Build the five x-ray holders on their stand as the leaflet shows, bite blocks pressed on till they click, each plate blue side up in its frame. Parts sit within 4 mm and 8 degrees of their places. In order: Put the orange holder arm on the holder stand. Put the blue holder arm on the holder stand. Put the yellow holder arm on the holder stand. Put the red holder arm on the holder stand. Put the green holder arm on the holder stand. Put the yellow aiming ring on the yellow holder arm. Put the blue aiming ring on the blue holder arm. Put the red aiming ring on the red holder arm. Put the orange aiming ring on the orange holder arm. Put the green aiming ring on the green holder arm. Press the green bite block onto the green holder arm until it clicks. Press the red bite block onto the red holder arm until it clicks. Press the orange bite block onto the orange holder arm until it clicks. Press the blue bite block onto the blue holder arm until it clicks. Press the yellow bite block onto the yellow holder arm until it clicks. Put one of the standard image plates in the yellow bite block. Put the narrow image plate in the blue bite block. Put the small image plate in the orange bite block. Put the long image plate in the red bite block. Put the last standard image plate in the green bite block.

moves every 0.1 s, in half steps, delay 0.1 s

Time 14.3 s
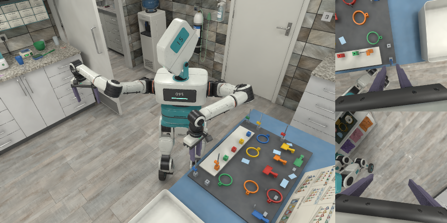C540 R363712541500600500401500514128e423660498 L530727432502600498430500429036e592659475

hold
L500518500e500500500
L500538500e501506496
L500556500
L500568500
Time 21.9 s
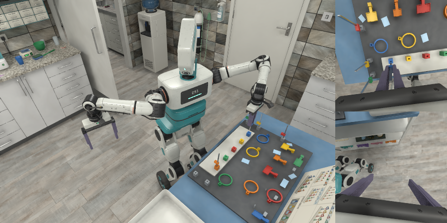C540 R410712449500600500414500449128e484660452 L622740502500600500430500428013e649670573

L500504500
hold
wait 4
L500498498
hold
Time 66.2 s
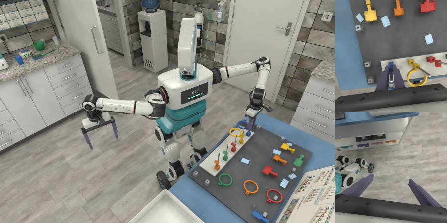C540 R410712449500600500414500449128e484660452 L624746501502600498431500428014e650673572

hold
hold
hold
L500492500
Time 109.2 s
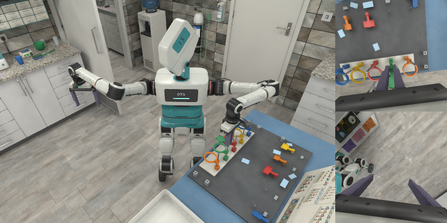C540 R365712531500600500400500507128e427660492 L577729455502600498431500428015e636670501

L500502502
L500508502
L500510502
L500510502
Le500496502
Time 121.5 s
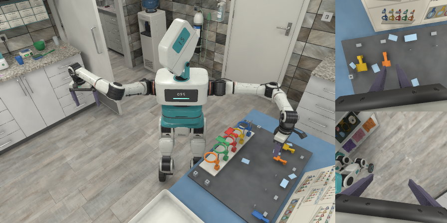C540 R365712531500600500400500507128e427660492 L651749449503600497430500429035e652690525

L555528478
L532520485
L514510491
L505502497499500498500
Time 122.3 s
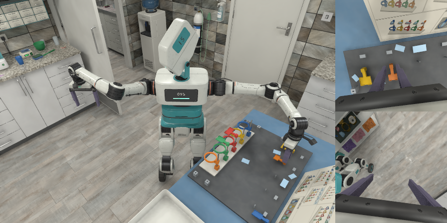C540 R365712531500600500400500507128e427660492 L659754445504600496430500429035e652690523

L500520498
L500528498
L500530500
L498526500
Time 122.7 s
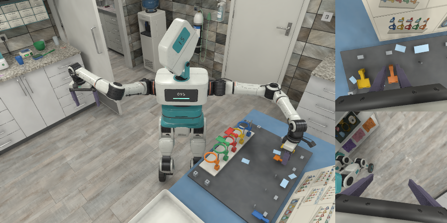C540 R365712531500600500400500507128e427660492 L659759445505600496430500429035e652690523

L498518500
hold
hold
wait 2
L500500500498500500466
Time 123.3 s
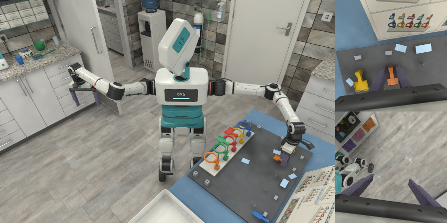C540 R365712531500600500400500507128e427660492 L659761445504600496430500429035e652691523

hold
hold
hold
hold
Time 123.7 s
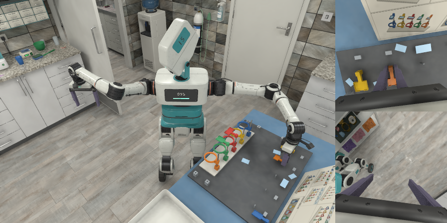C540 R365712531500600500400500507128e427660492 L659761445505600495430500429015e652691524

hold
L500498498
L500482500
L496462499
L485434503500496500500
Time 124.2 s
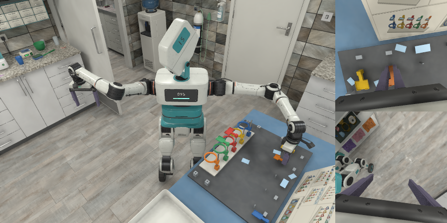C540 R365712531500600500400500507128e427660492 L659759445505600495430500429015e652691524

L473412508502494500500
L451408515501490502500
L429420520501486502500
L414438524504484501500e497480497
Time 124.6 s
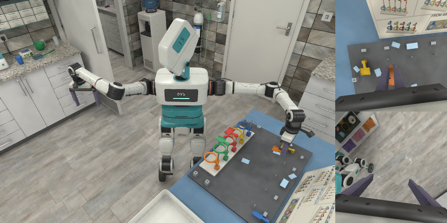C540 R365712531500600500400500507128e427660492 L649739448504600495436499423015e652688524

L403452526504482501500
L396460528503482503500
L396464530503482503500
L394466528503482503500
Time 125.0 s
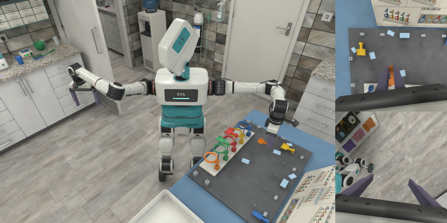C540 R365712531500600500400500507128e427660492 L627729454505600497446500416015e651684522

L394466528503482503500
L401468527501484502500e483464475
L411472526501488502500
L434480519501492504500
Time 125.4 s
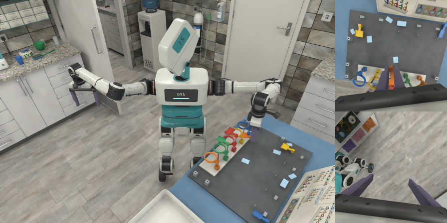C540 R365712531500600500400500507128e427660492 L608722459505600498456500410015e648679518

L458488510503496505500
L481496504501498502500
hold
hold
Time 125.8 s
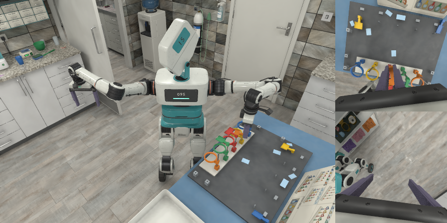C540 R365712531500600500400500507128e427660492 L601720461504600499458500409015e646675515

L500500500
B500500499
B500500490
B500500475
R500500502 L498500500 B500500459
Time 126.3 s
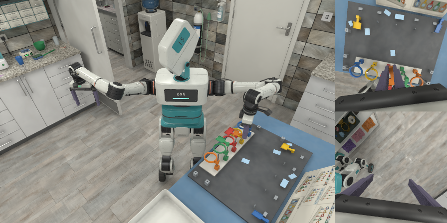C540 R364712536500600500401500511128e425660495 L597720458503600499455500411015e644675511

R499502504 B500500446
L498500500 B500500438
R500500502 B500500435
B500500439
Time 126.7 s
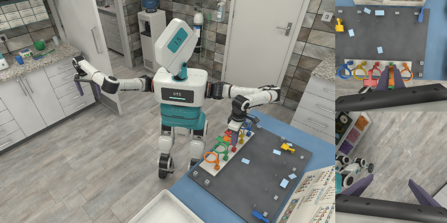C540 R362712561500600500403500526128e417660508 L580720447503600498442500419015e637675495

B500500447
B500500460
R500500498 B500500477
L502500500
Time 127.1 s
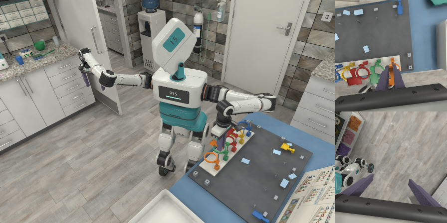C540 R363712585500600500409500540128e409660527 L562720439503600498430501428015e623675475

R499500496
hold
R500500500 L500500500
hold
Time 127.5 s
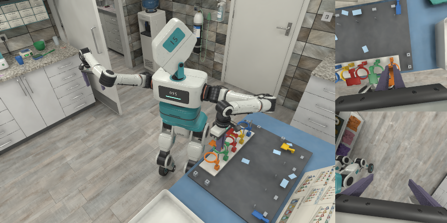C540 R363712584500600500408500540128e409660526 L562720439503600498430500428015e623675475

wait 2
L500502500
L498506500
L498510500
L498510500
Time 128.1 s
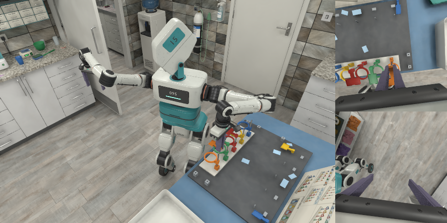C540 R363712584500600500408500540128e409660526 L562721439503600498430500428015e623676475

L498510500500502502500
L498510500
L498510500
L498510500
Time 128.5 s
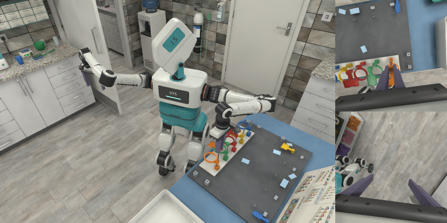C540 R363712584500600500408500540128e409660526 L561723439502600497430500429015e624677475

L498514500
L500518500
L500520500
L500522500
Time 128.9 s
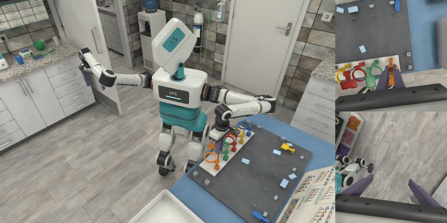C540 R363712584500600500408500540128e409660526 L561727439502600498430500429015e624678475

L502522500
L502522500
L502522500
L502524500
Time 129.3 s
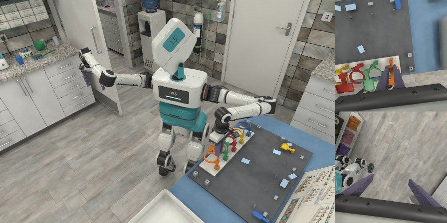C540 R363712584500600500408500540128e409660526 L561730439502600497430499429015e625679475

L502526500
hold
L502524500504500501500
hold
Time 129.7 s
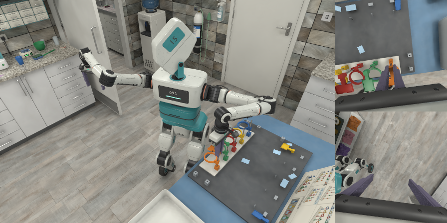C540 R363713584500600500408500540128e409660526 L561730439503600496430499429015e625680475

hold
L500514502
L500506502
L500496502
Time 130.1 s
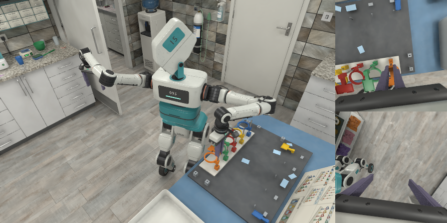C540 R363712584500600500408500540128e409660526 L561730439503600496430499429015e625680475

L500488502
L500488502
hold
L500498502
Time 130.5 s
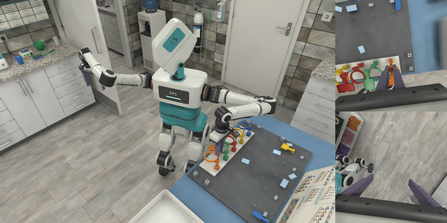C540 R363712584500600500408500540128e409660526 L562729439502600497430499429015e625679475

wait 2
L500502502
L500506502
L500510502
L500510502
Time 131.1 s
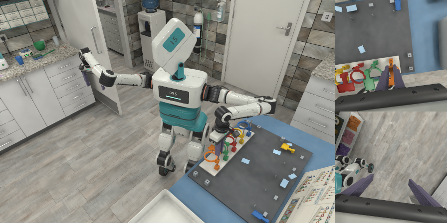C540 R363712584500600500408500540128e409660526 L562729439502600497430499429015e625680475

L500506502
hold
hold
L500502502502500500520
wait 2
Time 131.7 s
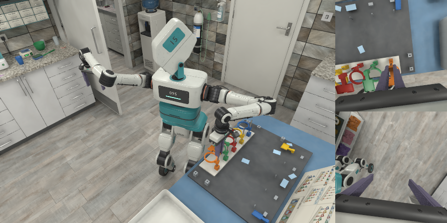C540 R363712584500600500408500540128e409660526 L562730439502600497430499429015e625680475

hold
hold
hold
L500492498
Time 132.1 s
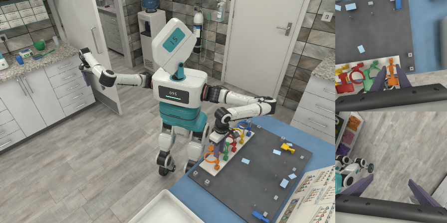C540 R363712584500600500408500540128e409660526 L561731439502600498430500429035e625680475

L501476496
L507466489499500498500
L514464475497500497500e492480498
L528478453495500495500
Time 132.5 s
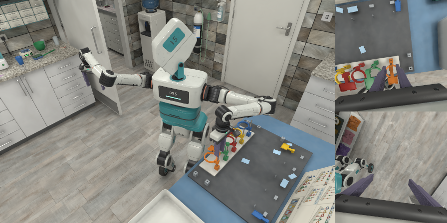C540 R363712584500600500408500540128e409660526 L563725438503600497430500429035e624677475

L544504430494502492500
L554528412492502492500
L560538404490502491500
L563540400488502489500
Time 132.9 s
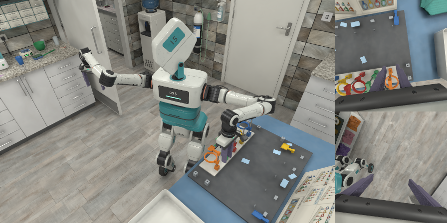C540 R363712584500600500408500540128e409660526 L572727421508599492429500429035e623679473

L564538396486502488500
L564540396486502488500e485500486
L564540396486502488500
L564538396486502488500
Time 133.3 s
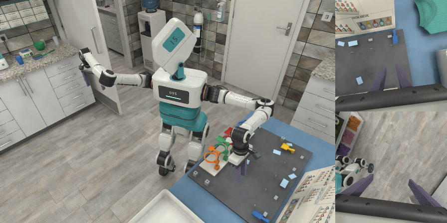C540 R363712584500600500408500540128e409660526 L586736399515598485428500430035e619679470

L564540396486502488500
L564538396488502489500
L561536400488502491500
L552538414490502491500
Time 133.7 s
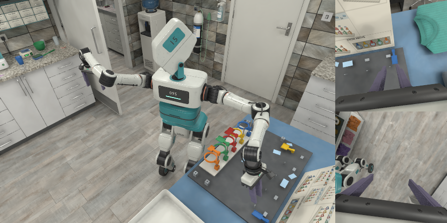C540 R363712584500600500408500540128e409660526 L600744377523595477428501431035e609682462

L539542433491500494500
L525542457493500496500
L511536478495500497500
L502524492
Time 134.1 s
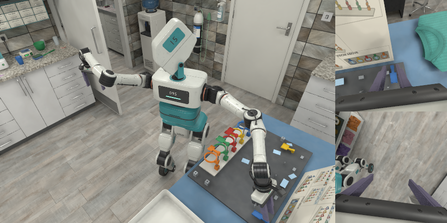C540 R363712584500600500408500540128e409660526 L608752365526593474428501431035e603686457

hold
L500502500
hold
hold
